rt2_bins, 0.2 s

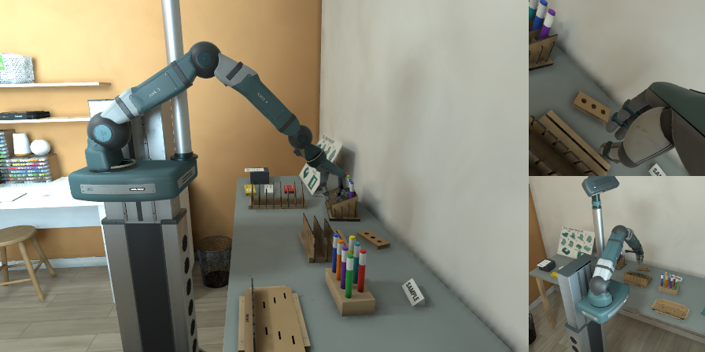R -69 659 185, 0 0 -100, -17 99 0, 15, tips 15 32 125, 21 61 125, 4 62 125. Base. Camera 968 495 534, -97 -6 -26, -5 100 -2

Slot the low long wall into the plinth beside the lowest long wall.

0 127 128 102 128 128 128 215 128 128 128 128 128 128 128 128 128 128 128 128
